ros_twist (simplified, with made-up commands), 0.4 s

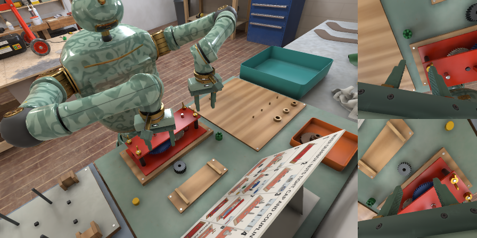R 505 -73 137, 0 0 -100, -51 -86 0, 64. L 477 158 140, -1 -1 -100, -49 -87 1, 48. Base. Camera 878 -236 585, -63 41 -66, 63 77 -12

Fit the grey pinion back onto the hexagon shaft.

right_twist: {linear: {x: 0.056, y: 0.054, z: -0.092}, angular: {x: 0.01, y: -0.01, z: 0.68}}
right_gripper: {position: 0.064}
left_twist: {linear: {x: 0.108, y: 0.025, z: -0.088}, angular: {x: 0.00, y: 0.00, z: 0.68}}
left_gripper: {position: 0.048}
cmd_vel: {linear: {x: 0.000, y: 0.000}, angular: {z: 0.000}}
